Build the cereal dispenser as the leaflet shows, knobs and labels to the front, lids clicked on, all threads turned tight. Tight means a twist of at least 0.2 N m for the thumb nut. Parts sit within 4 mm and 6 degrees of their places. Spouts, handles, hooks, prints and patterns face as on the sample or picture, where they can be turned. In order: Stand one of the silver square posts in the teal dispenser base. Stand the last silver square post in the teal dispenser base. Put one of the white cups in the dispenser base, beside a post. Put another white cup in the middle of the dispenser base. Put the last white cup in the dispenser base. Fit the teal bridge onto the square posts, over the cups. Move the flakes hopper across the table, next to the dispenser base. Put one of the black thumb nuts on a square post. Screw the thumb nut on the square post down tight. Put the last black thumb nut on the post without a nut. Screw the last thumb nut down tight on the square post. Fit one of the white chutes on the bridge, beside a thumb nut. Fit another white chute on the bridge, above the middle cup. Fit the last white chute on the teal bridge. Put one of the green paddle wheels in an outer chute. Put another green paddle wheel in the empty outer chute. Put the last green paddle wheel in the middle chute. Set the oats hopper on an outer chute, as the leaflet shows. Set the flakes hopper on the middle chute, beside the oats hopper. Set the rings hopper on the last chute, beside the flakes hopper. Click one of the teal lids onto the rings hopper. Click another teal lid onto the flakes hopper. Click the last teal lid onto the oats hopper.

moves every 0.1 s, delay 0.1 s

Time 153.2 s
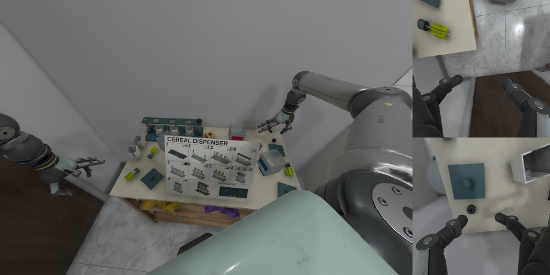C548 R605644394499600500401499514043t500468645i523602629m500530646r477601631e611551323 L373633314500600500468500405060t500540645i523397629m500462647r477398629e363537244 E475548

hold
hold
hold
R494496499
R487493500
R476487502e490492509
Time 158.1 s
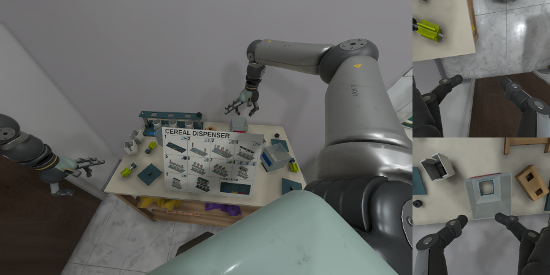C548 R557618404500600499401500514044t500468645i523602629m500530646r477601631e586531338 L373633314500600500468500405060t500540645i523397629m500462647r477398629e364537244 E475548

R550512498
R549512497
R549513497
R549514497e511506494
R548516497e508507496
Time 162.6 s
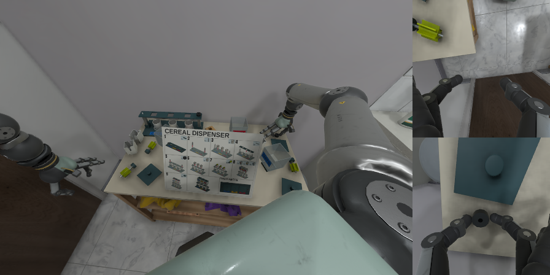C548 R614659401500600500401500487027t500476644i523602629m500521646r477600631e598557334 L373633314500600500468500405060t500540645i523397629m500462647r477398629e363537244 E475548

Rt500504500m500496500
Rt500502499m500497499r500502498
Rt500507498i500497503m500488496r500499500
Rt500512496i500495505m500480492r500496503
Rt500513495i500494505m500479491r500494505
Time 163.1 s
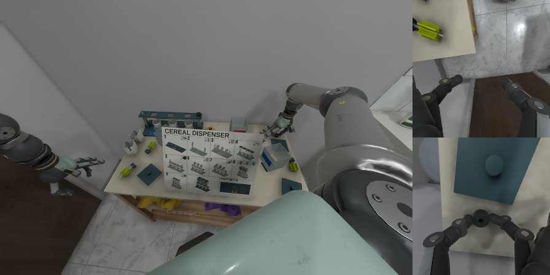C548 R614659401500600500401500487022t500479644i523601630m500519646r477598633e598557334 L373633314500600500468500405060t500540645i523397629m500462647r477398629e363537244 E475548

Rt500515495i500494505m500479492r500495504
Ri500494505r500497502
Ri500493505r500497502
R499498498i500493505m500479491
R499494498m500478491r500497502e498500501 L500495499e501496503
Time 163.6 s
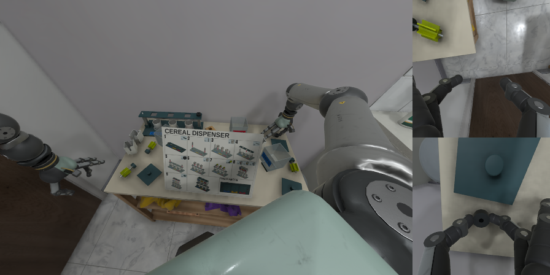C548 R614659401500600500401500487020t500480644i523592638m500518646r477590639e598557334 L373633314500600500468500405060t500540645i523397629m500462647r477398629e363537244 E475548

R499487499i500495503r500497502e497493501 L500488499e501488503
R500479499e497485502 L500480498e501483502
R499476498e498482501 L500478498e500482501
R499476498i500497502e498481501 L499478498e500481503
R499479498e497482502 L499480499e501481503
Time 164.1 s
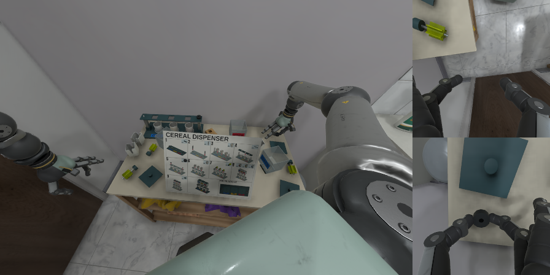C548 R614657401500600500401500487020t500480644i523586642m500518646r477588641e599557333 L373631314500600500468500405060t500540645i523397629m500462647r477398629e363537244 E475548

R500482499e496484502 L500482499e501483503
R500485499i500500499r500499500e496487502 L500485499e500485503
R500484498e497486502 L500485499e500486503
R499482498i500500499r500499501e497485502 L500483499e500485503
R499480498i500496502r500496502e497484502 L499482498e501483502
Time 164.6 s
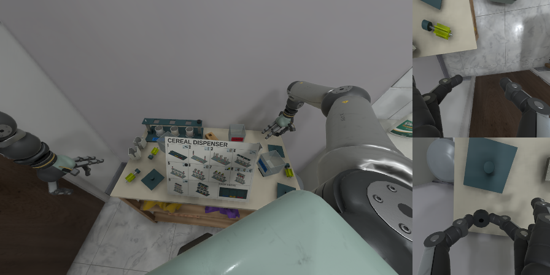C548 R614657401500600500401500487020t500480644i523584642m500518646r477586641e599557333 L373631314500600500468500405060t500540645i523397629m500462647r477398629e363537244 E475548

R500483498i500494503r500496502e496486502 L499484498e501484503
R500484498r500499500e496487502 L500485498e501486503
R499488498t500513495r500499500e495489503 L500489499e501487504
Rr500498501e495494503 Le501492504
hold
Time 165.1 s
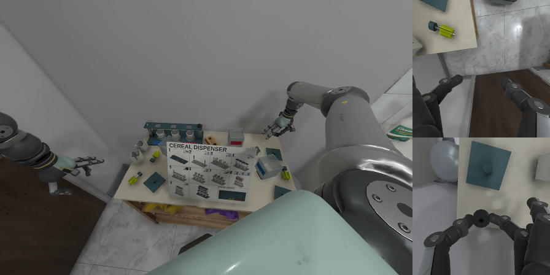C548 R614658401500600499401500487020t500480644i523578645m500518646r477583643e598557333 L373632314500600500468500405060t500540645i523397629m500462647r477398629e363537244 E475548

Rr500496502
L500498499
hold
R498496498501499500500
R493493499500497500500
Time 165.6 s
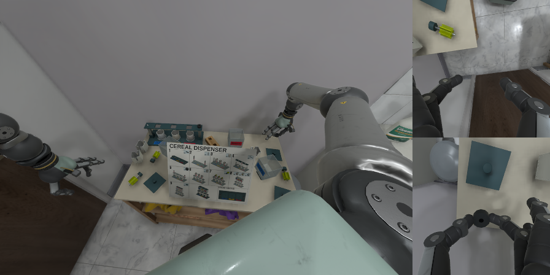C548 R614658401500600500401500487020t500480644i523578645m500518646r477579645e598557333 L373632314500600500468500405060t500540645i523397629m500462647r477398629e363536244 E475548

R484489499500493500500
R471482499500489500500
R463476499500485500500
R458472500500483500500
R456471500500482500500
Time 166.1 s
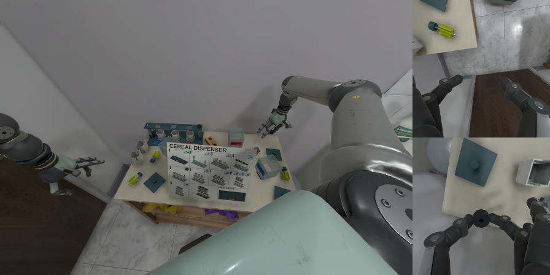C548 R601650402500600500405500468020t500480644i523578645m500518646r477579645e600551332 L373632314500600500468500405060t500540645i523397629m500462647r477398629e363536244 E475548

R455471499500481500500
R457473499500482500500
R459474500500483500500
R465477500500485500500
R474483499500489501500
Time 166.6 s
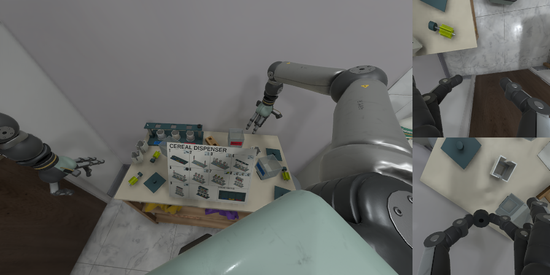C548 R578636403500600500421500438020t500480644i523578645m500518646r477579645e598543334 L373632314500600500468500405060t500540645i523397629m500462647r477398629e363536244 E475548

R486490498500494500500
hold
R499499499
R500500499499500501500
R500499499
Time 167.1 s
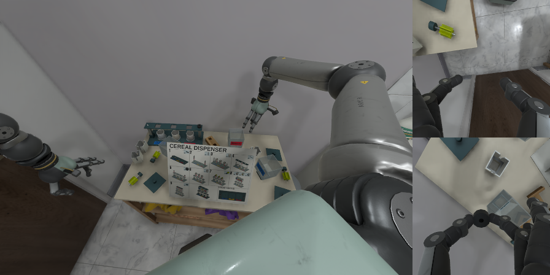C548 R573632403500600500427500432020t500480644i523578645m500518646r477579645e595541335 L373632314500600500468500405060t500540645i523397629m500462647r477398629e363536244 E475548

R500499498500500500500
hold
hold
B501502503
B506508515
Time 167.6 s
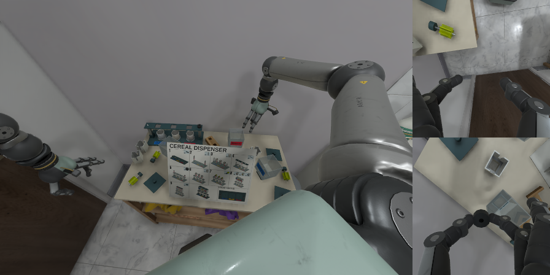C548 R573632403500600500427500432020t500480644i523578645m500518646r477579645e595541335 L373632314500600500468500405060t500540645i523397629m500462647r477398629e363536244 E475548

R499498499 B514518532
B520527549
B523532557
B524534559
B522531553
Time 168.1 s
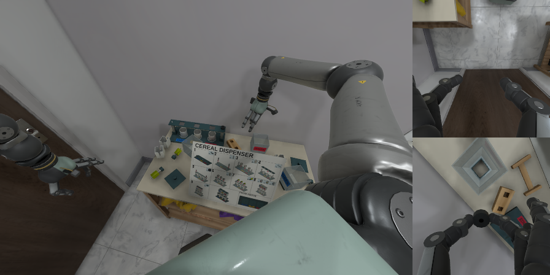C548 R572632403500600500427500432020t500480644i523578645m500518646r477579645e599540332 L372633313500600499468500405060t500540645i523397629m500462647r477398629e366537246 E475548

B516523541
B509512524
B505505513
B509506518
B518513535
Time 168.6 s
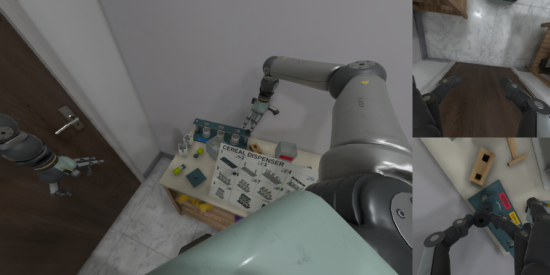C548 R573632403500600500426500432020t500480644i523578645m500518646r477579645e597541334 L374632314500600500468500405060t500540645i523397629m500462647r477398629e364536245 E475548

B527521551
B532526558
B533527559
B529523553
B521517540
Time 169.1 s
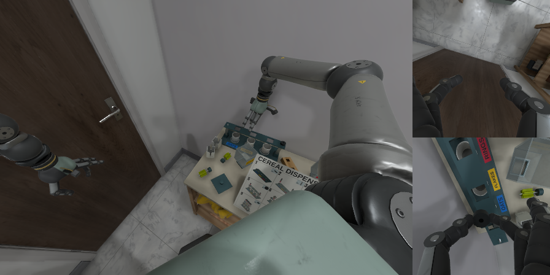C548 R573632403500600499427500432020t500480644i523578645m500518646r477579645e600540331 L373634313501600499468500405060t500540645i523397629m500462647r477398629e368537245 E475548

B510508521
hold
hold
hold
hold
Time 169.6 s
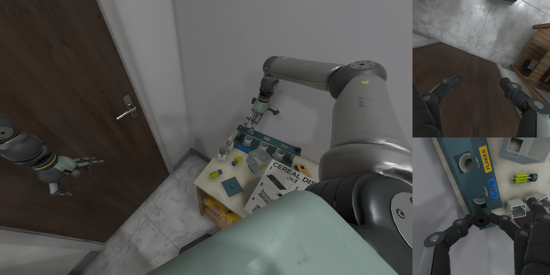C548 R573632403499600500426500432020t500480644i523578645m500518646r477579645e595541335 L373632314500600500468500405060t500540645i523397629m500462647r477398629e362536244 E475548

hold
hold
hold
hold
hold
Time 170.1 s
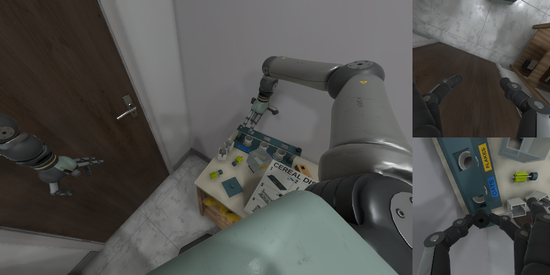C548 R573632403500600500427500432020t500480644i523578645m500518646r477579645e595541335 L373633314500600500468500405060t500540645i523397629m500462647r477398629e364536244 E475548

R500499499500499500500
R498500500500494500500
R496501502500488500500
R493501504500478500500
R491502505500470500500
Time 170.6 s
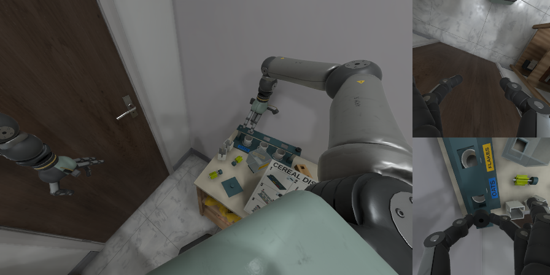C548 R572633404500600500436499423020t500480644i523578645m500518646r477579645e594541335 L373632314500600500468500405060t500540645i523397629m500462647r477398629e364536244 E475548

R490503506500466500500
R490503507500465500500
R490503507501464500500
R491503506501465500500
R490503506500465500500
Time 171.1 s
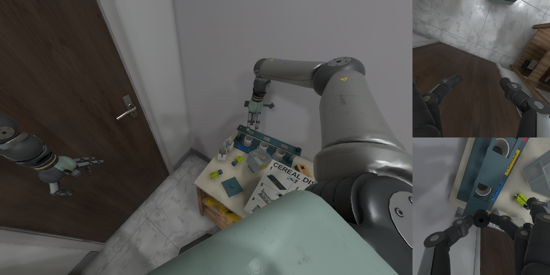C548 R567635408500600500495500400020t500480644i523578645m500518646r477579645e587540339 L373633314500600500468500405060t500540645i523397629m500462647r477398629e364536244 E475548

R490503506500464500500
R491504506500465501500e483508507
R492505506500465501500e483510507
R493506505501465500500e485510506
R493506504501464500500e485508505
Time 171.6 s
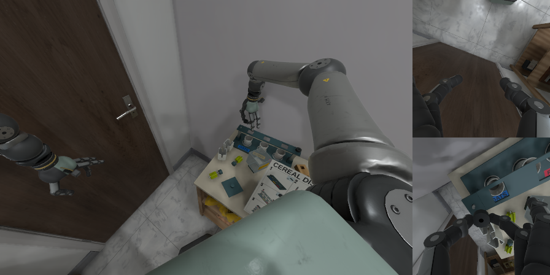C548 R562638412499600500558500419020t500480644i523578645m500518646r477579645e579542342 L373633314500600500468500405060t500540645i523397629m500462647r477398629e364537244 E475548

R495507503500464500500e484509505
R495507503500465500500e485508505
R495507502501465500500e488509503
R497508500500467500500e489509504
R500507499500475500500e491508502
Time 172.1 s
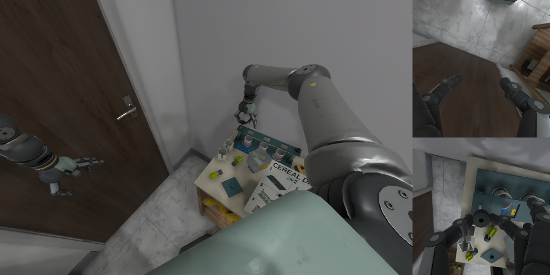C548 R559644415499600500596500472020t500480644i523578645m500518646r477579645e574547344 L373633314500600500468500405060t500540645i523397629m500462647r477398629e364537244 E475548

R500505499500483500500e493509503
R500501499501492500500
R500501498500497500500
hold
hold
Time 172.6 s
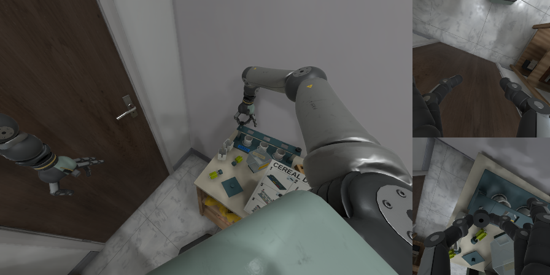C548 R558645415499600500600501494020t500480644i523578645m500518646r477579645e572548345 L373632314500600500468500405060t500540645i523397629m500462647r477398629e364536244 E475548

R500502498501499499500
R499505497
R499508497502498499500
R499510498502498498500
R500510498
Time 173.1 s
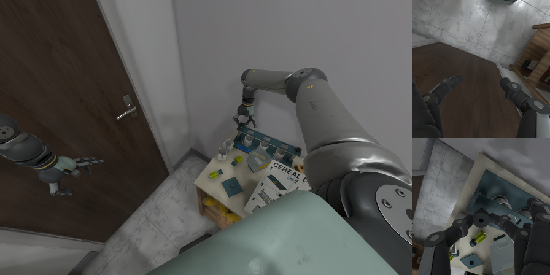C548 R558648415501600502600499496020t500480644i523578645m500518646r477579645e573548345 L373632314500600500468500405060t500540645i523397629m500462647r477398629e364536244 E475548

R499507498500499500500
R500504499
hold
hold
hold
R500499498501511500500t500512496m500479491r500499500
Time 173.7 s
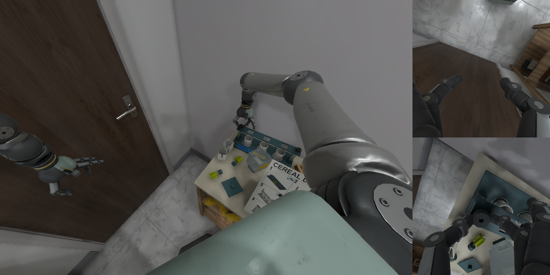C548 R558651415502600502600498497020t500480644i523578645m500518646r477579645e572550345 L373632314500600500468500405060t500540645i523397629m500462647r477398629e364536244 E475548

R500499498501524500500t500511496m500481492
R500499498501537501500t500510497
R500499498501547501500m500482493
R501499498501551501500m500483493
R500499497501552501500
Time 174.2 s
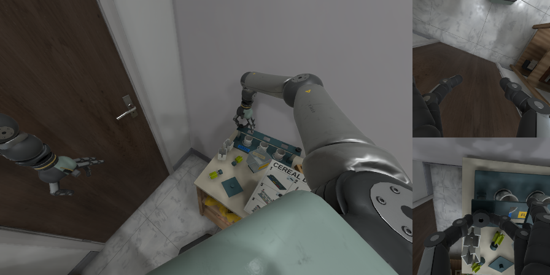C548 R558651415502600502585499448021t500479645i523578645m500518646r477578645e573553345 L373632314500600500468500405060t500540645i523397629m500462647r477398629e364536244 E475548

R500499498501552501500t500510497
R500499498502552501500
R499499498502552501500
R499499497501552501500m500484494e494503500
R500499498501553501500
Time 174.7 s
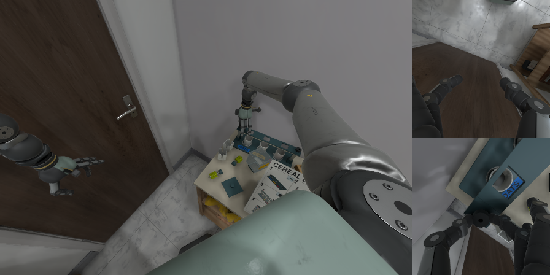C548 R558651415502600502505502400021t500479645i523578645m500518646r477578645e573557344 L373632314500600500468500405060t500540645i523397629m500462647r477398629e364536244 E475548

R500499498501553501500e493501502
R499499498501552501500
R499499498502551501500e495500502
R500499498502552501500
R500499498501552501500e493500501
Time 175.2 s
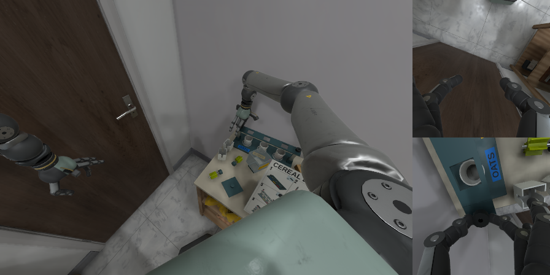C548 R558652415502600502420503441021t500479645i523578645m500518646r477578645e573558344 L373633314500600500468500405060t500540645i523397629m500462647r477398629e364537244 E475548

R500499498501552501500
R500498498501552501500e494501502
R500499498501552501500e493499501
R500499498502553501500
R500499498502552501500e496503501
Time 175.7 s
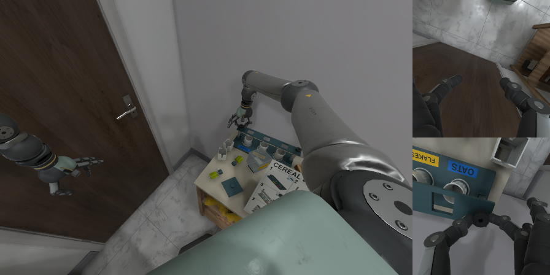C548 R558651415502600501406501533021t500479645i523578645m500518646r477578645e572557344 L373632314500600500468500405060t500540645i523397629m500462647r477398629e364536244 E475548

R500499498501552501500e492501501
R499499499501553501500
R500499499502551501500e495502501
R500499498502541501500m500485494
R500499498501530501500
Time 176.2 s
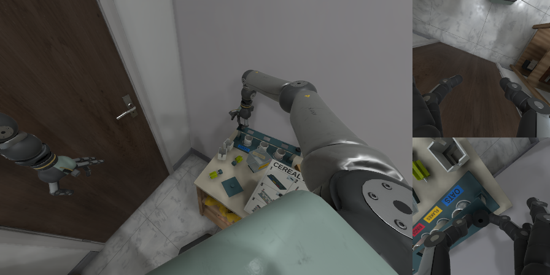C548 R558651415502600502475499597021t500479645i523578645m500518646r477578645e572557345 L373632314500600500468500405060t500540645i523397629m500462647r477398629e364536244 E475548

R500499498500517501500
hold
hold
R500499498501500500500t500508497m500489496
Rt500503499m500496499
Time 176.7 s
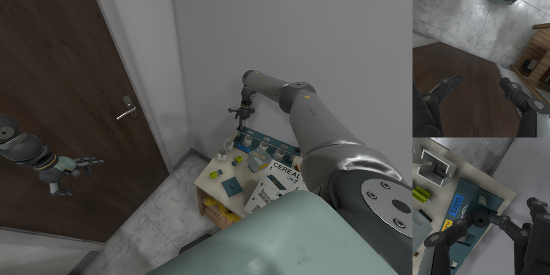C548 R558651415502600501503499600021t500479645i523578645m500518646r477578645e572558345 L373633314500600500468500405060t500540645i523397629m500462647r477398629e364536244 E475548

Rt500499500m500501500
hold
Rt500499500
Rt500499500m500500499
Rt500497500m500503500
Rt500494500i500508496m500506500r500508496
Rt500494500i500514492r500514492
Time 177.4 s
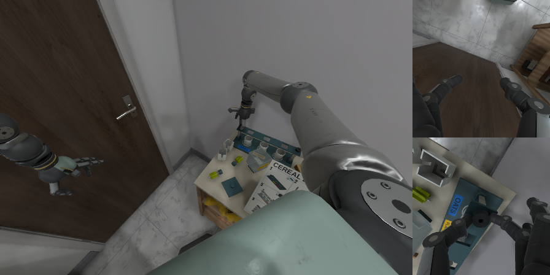C548 R558651415502600502503498600026t500477645i523578645m500520646r477578645e573558344 L373633314500600500468500405060t500540645i523397629m500462647r477398629e364536244 E475548

Rt500496500i500514492r500514492
R501499498500498500500t500499500i500513491r500513491
R501499498500489499500i500511492r500511493
R500499498499477499500i500509493r500508494
R499499498499463499500i500506495r500506495e493494502
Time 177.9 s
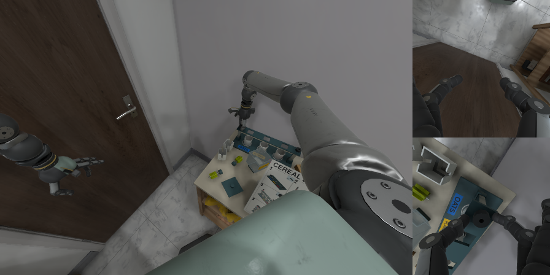C548 R558651415502600502496498600036t500472645i523596634m500526646r477596634e573558344 L373633314500600500468500405060t500540645i523397629m500462647r477398629e364536244 E475548

R499499498499452499500r500504497
R501498497499448499500i500502498
R500498497499447499500
R501499497498446499500
R500499498498446499500
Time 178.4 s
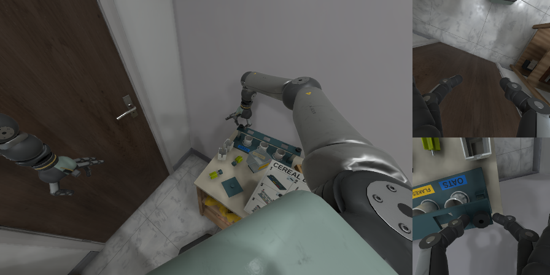C548 R558651415502600502422500562036t500472645i523602629m500526646r477603629e573554345 L373633314500600500468500405060t500540645i523397629m500462647r477398629e364536244 E475548

R500499498499447499500
R500499498499446499500
R501499498499446499500e496499502
R501499498499447499500
R502499498498447499500e494504502
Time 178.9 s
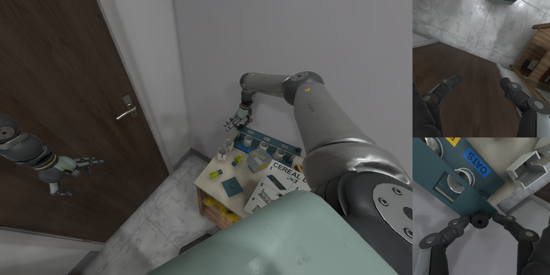C548 R557651415502600502406503466036t500472645i523602629m500526646r477603629e573551345 L373633314500600500468500405060t500540645i523397629m500462647r477398629e364536244 E475548

R500498499499446499500
R500499498499446499500e496502501
R501498498499447499500e496504500
R501500498499446499500
R501500499499447499500e494502502
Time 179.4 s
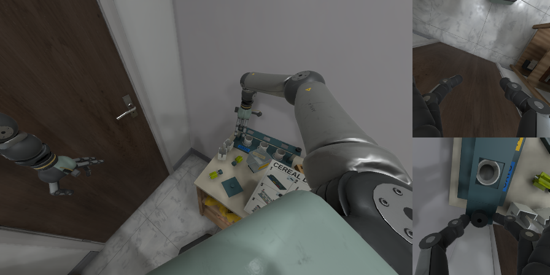C548 R558651414502600502479502402036t500472645i523602629m500526646r477603629e573551345 L373632314500600500468500405060t500540645i523397629m500462647r477398629e364536244 E475548

R500499499499447499500e494504502
R500499499499447499500e495506502
R500499498499446499500e495504501
R500498498499446499500e495502501
R501498499499447499500
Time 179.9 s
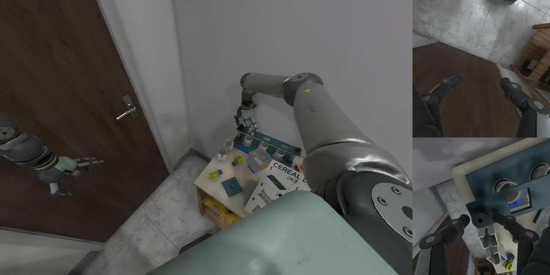C548 R558652415502600502571500430036t500472645i523602629m500526646r477603629e573552345 L373633314500600500468500405060t500540645i523397629m500462647r477398629e364537244 E475548

R500500499499448499500t500502500m500499501e494503503
R499498499499457499500t500505500m500496501
R500499498499469499500t500505500
R500498498500483500500t500505500m500494500
Rt500505500m500494500
